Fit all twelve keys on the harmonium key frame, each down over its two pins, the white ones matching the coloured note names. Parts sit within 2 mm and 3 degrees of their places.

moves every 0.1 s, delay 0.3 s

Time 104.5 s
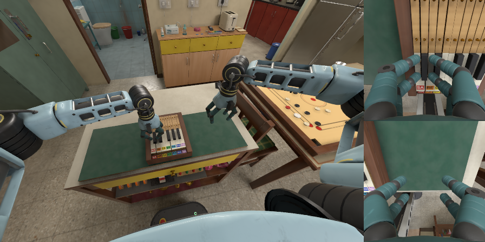C551 R545600339500600500598500521059t518462631i519538631m481538631r481462631e607537295 L470617327500600500598500520017t519517631i519484631m481483631r481517631e409551281

hold
L500495501
L502488506
L506474519t500499500i500503500m500503500r500498500
L512457537t500494498i500510497m500511497r500490497
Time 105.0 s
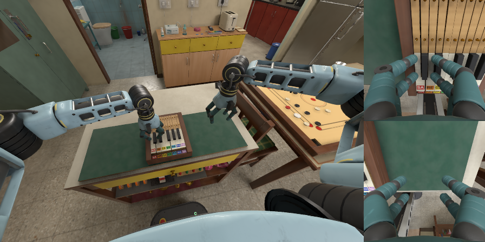C551 R545600339500600499598500521059t518462631i519538631m481538631r481462631e607537295 L470617327500600500598500520023t519519631i519481631m481481631r481519631e409551281

L518448552t500498500i500504499m500504499r500496499
L521447560500499500500t500492498i500511496m500511496r500488496
L519459553t500498499i500504498m500504498r500496498
L513475537t500513502i500488502m500488502r500512502
L507488520t500532503i500466504m500466504r500534504
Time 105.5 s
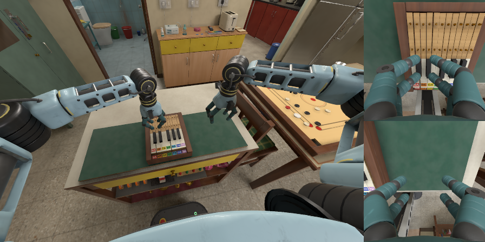C551 R545600339500600500598500521059t518462631i519538631m481538631r481462631e607537295 L474603340500600500598500520013t519516630i519486629m481487630r481514629e422545287

L502496508t500535502i500461503m500461503r500539503
hold
hold
hold
hold
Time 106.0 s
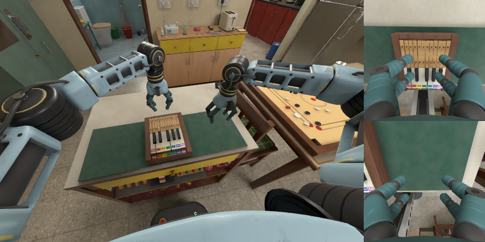C551 R545600339500600500598500521059t518462631i519538631m481538631r481462631e607537295 L479595353500600500598500521067t519543632i519461632m481461632r481539632e434543290

hold
hold
hold
hold
hold
